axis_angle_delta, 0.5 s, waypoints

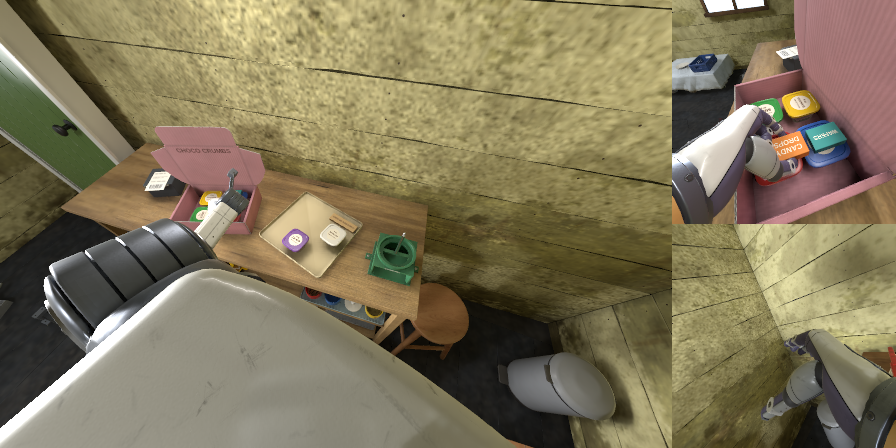R 327 -483 397, 87 32 -36, 44 -83 33, 96, tips 15 -12 123, 21 106 124, 4 106 125, -13 107 122, -28 104 102. L 326 712 70, 41 29 -86, 57 -82 0, 22, tips 15 -22 124, 15 -72 125, 6 -45 63, -10 -43 56, -22 -41 51. Base. Head 36 54. Camera 109 42 753, 47 34 -81, 58 -81 0

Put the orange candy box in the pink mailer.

right position: 0.0 0.0 0.0
left position: 0.0 0.0 0.0; gripper: 3.1; thumb: 0.0 0.6 0.0; index: 0.0 -0.6 0.0; middle: 0.0 0.1 0.6; ring: 0.0 0.2 0.4; little: 0.0 0.1 0.3
base: 0.0 0.0 0.0
